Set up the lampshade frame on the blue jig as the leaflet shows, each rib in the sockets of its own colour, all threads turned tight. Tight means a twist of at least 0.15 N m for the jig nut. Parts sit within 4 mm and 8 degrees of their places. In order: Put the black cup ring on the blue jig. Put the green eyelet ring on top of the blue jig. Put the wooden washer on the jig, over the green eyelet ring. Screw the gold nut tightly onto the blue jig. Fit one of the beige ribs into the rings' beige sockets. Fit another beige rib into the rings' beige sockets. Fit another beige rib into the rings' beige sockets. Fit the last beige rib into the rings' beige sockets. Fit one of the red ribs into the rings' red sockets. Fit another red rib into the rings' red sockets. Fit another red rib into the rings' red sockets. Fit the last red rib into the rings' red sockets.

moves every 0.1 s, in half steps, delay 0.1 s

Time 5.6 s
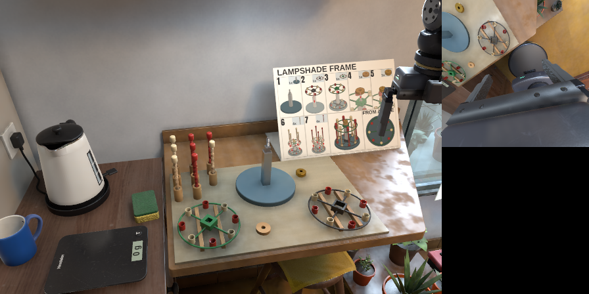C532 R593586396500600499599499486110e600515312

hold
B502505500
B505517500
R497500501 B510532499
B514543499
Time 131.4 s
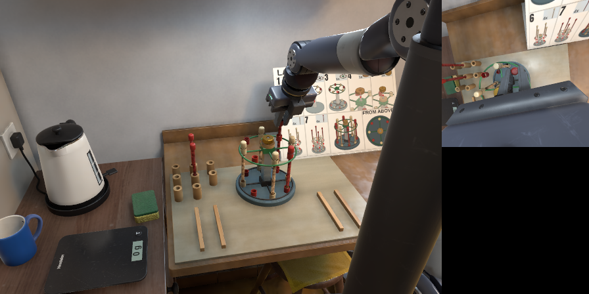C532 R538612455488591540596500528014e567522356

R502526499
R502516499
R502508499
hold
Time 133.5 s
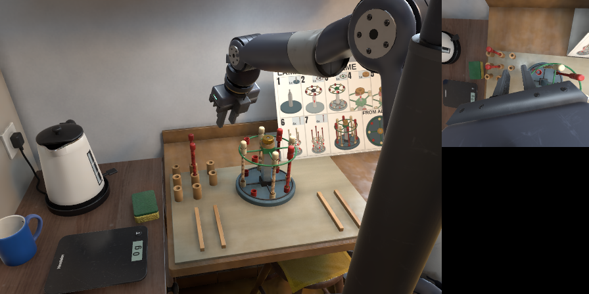C532 R500606448478591536586500551027e555525358

R409524483499484502500
R433526486501486502500
R461524492502490501500
R482518497500494500500
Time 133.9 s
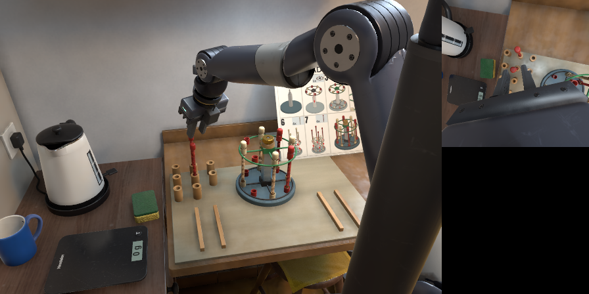C532 R480611445474591534580500560027e546529362

R496510499
hold
hold
hold
R501498498
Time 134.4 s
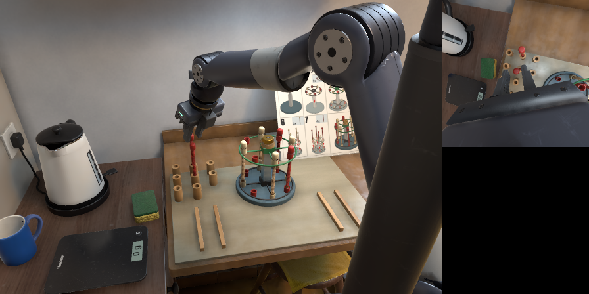C532 R478614444474591533578500563027e544531363

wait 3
R503512497
R501526496502498501500
R501530496
R501526496
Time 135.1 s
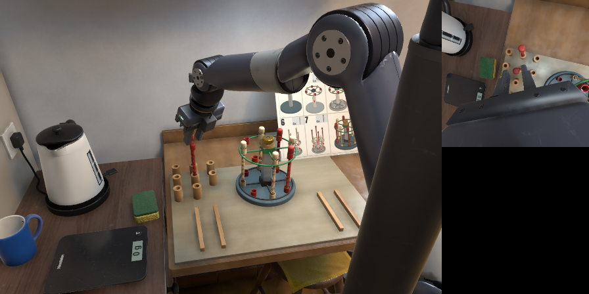C532 R478617444473591533578500563027e544531364

R501518498
R501510498
R502504499
hold
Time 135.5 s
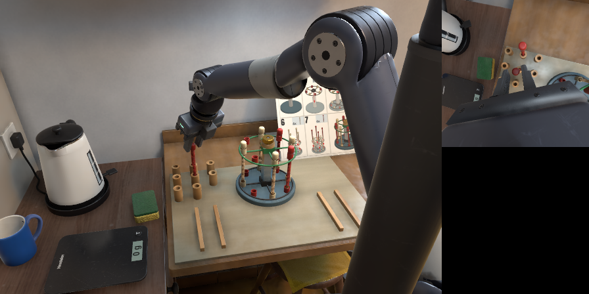C532 R477621444473590533577500563027e543532364

R502498499500500500473
hold
hold
hold
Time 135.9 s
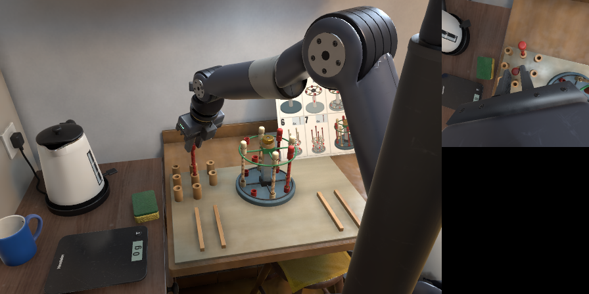C532 R478622444473590533577500563017e543532365

hold
hold
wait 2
R502476499
R502450499
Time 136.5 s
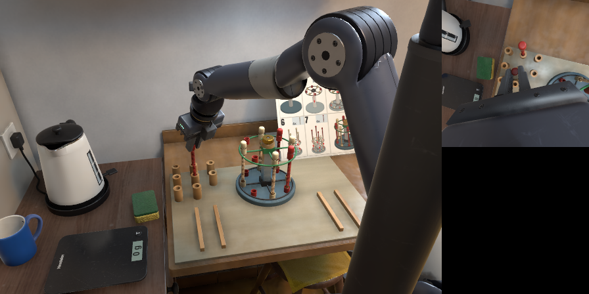C532 R478622444473590533577500563014e543532365

R507422498499504502500
R516404501499506502500
R540402506500510500500
R564414509500514500500
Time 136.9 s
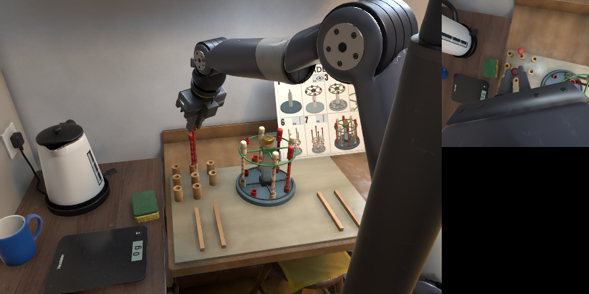C532 R480604444474590534579500561014e546529361

R583424515500516500500
R592436515500514500500
R595446516500514500500
R593454516500514500500
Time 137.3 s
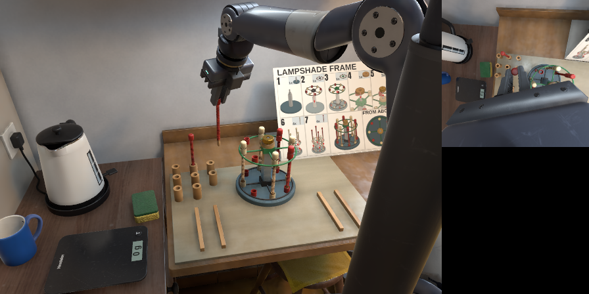C532 R498588448477590537586501552014e555523355

R581464514500512500500
R562478508500508500500
R540492506500506500500
R520500502500504500500
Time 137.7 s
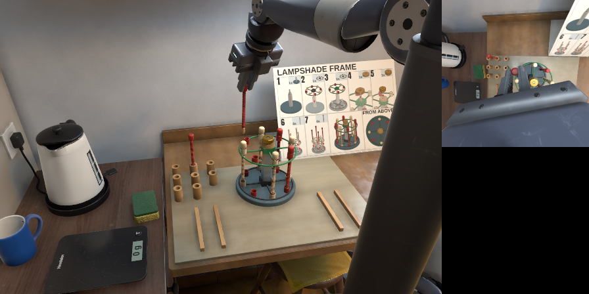C532 R513582451480590538589501545014e562521352

R508502500
hold
hold
hold
R502498499
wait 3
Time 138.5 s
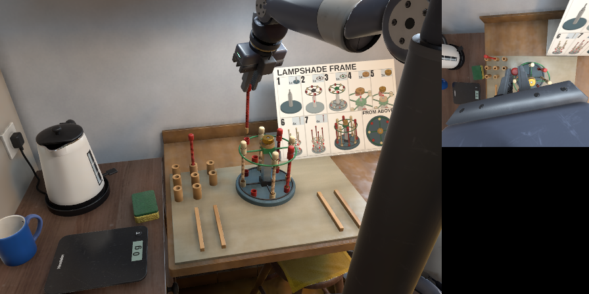C532 R515582451480590538590501544014e563521352

R501514498
R501530496
R502540499
R502546499
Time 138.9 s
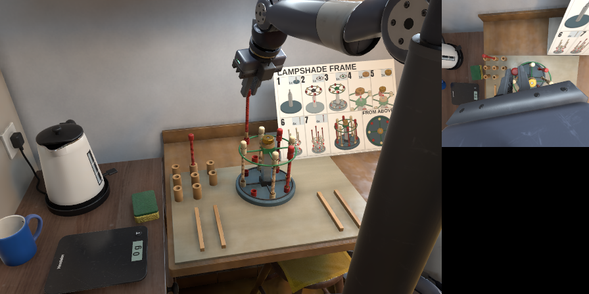C532 R515587451480590538590501544014e563521352

R502568499500502500500
R502588499
R502590499
R502580499
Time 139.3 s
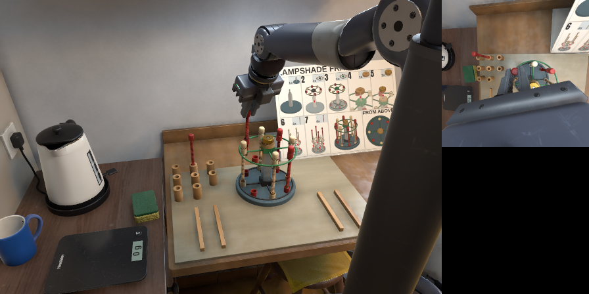C532 R515603451481590538590501543014e561522355

R502562499
R502542499
R502528499
R502516499
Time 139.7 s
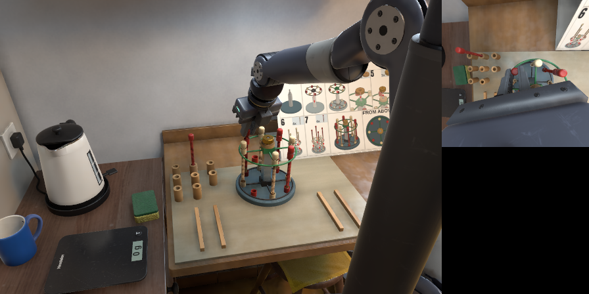C532 R515616451481590538590501543014e559524359

R502506499
hold
hold
R502500499500500500513
hold
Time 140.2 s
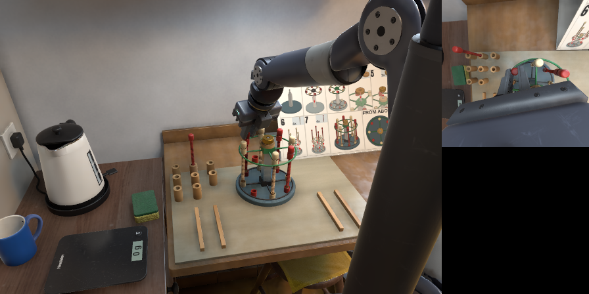C532 R515617451481590538590501543014e559525360

hold
hold
R502488499
R502470499
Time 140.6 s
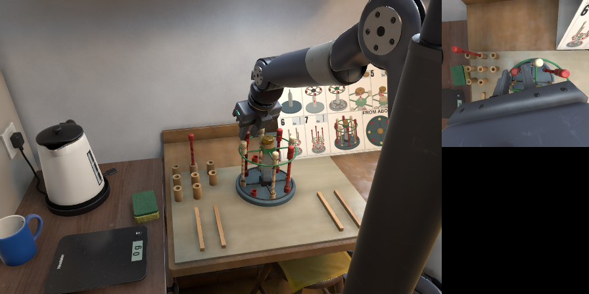C532 R515617451481590538590501543027e559525360

R492458500500498500500
R474458503500494500500
R450466506500490500500
R426478511500488500500
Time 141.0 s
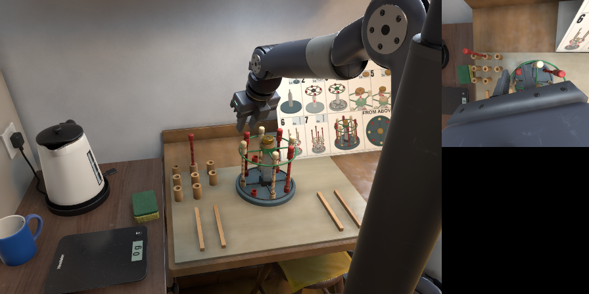C532 R512610451480590538589501545027e559524358

R408490514501488498500
R404500515501488498500
R406506515500490500500
R410510514499490502500
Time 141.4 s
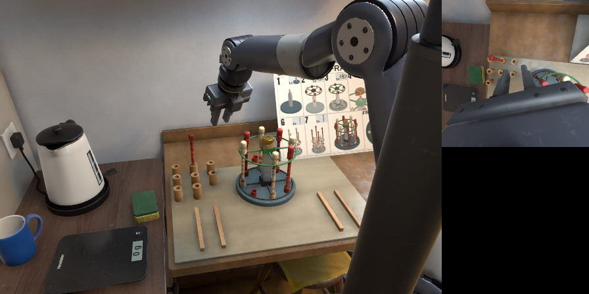C532 R496607454478591536586500552027e551529364

R428518510500490500500
R452522506502492501500
R472522504501494502500
R489516501499496502500
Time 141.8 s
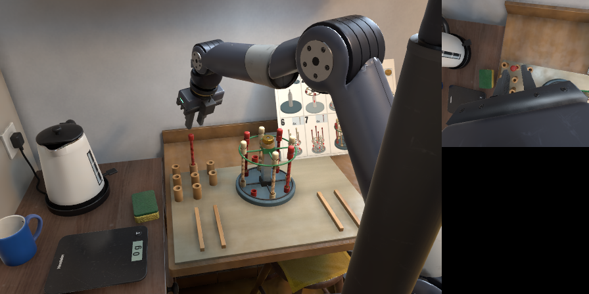C532 R477612457476591534581500558027e541536370

R498508499500498500500
hold
hold
hold
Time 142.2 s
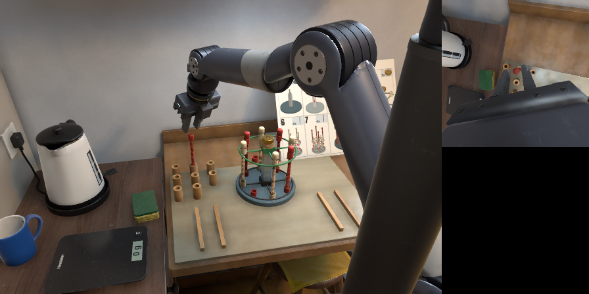C532 R476614457475591534580500560027e540538372

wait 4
R503498497
hold
hold
hold
R501512496
R501526496
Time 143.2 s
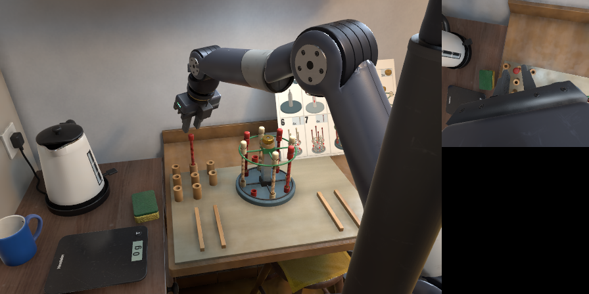C532 R476614457475591534580500560027e540538371

R503530497
R503526497
R503518497
R501510498
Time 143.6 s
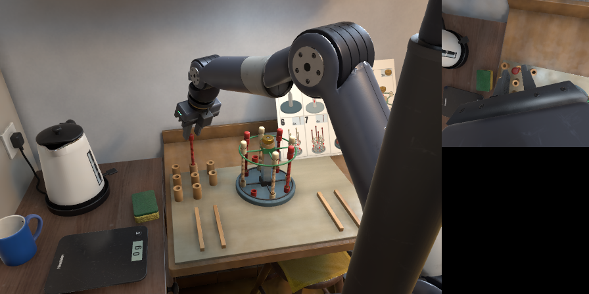C532 R476620457475591534580500560027e540539372

hold
hold
R502498499500500500473
hold
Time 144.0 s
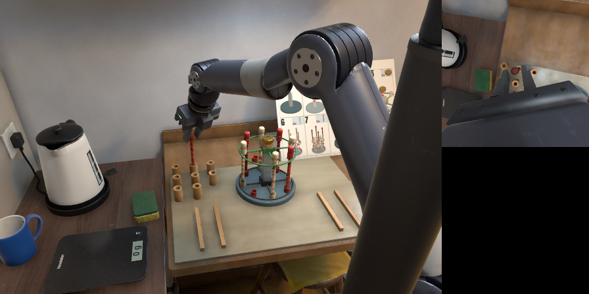C532 R476622457475591534580500560027e539539373

hold
hold
hold
hold
R501478498
